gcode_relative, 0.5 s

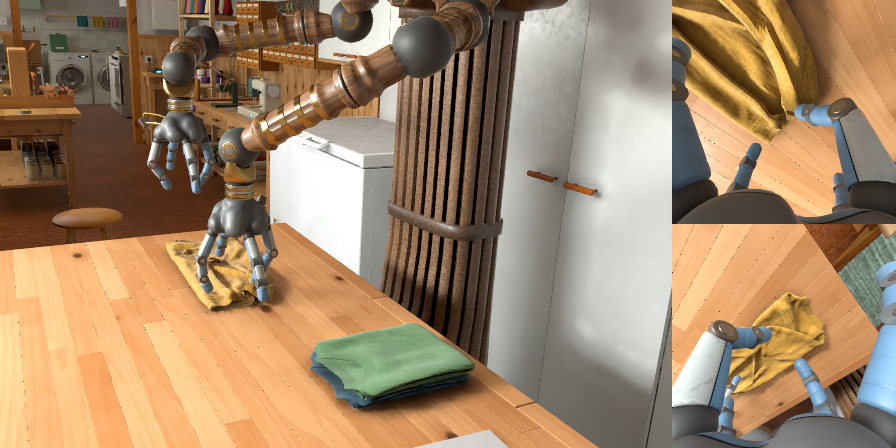R 661 -125 1043, 0 0 -100, -99 12 0, 55, tips 0 -37 179, 140 0 161, 0 37 179, -140 0 161. L 676 250 913, 0 0 -100, -100 10 0, 84, tips 0 35 179, 140 0 160, 0 -69 184, -138 0 161. Base. Camera 1242 1494 1440, -52 -80 -28, -84 54 3

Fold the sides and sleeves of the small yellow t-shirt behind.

T1 G91 G1 X-0.6 Y5.3 Z-9.7 A-0.2 B-0.2 C-8.1 S55.6
T2 G91 G1 X-4.1 Y-2.6 Z5.6 A0.0 B0.1 C-1.9 S58.3
T2 M100 (middle) 0.0 21.6 -4.3
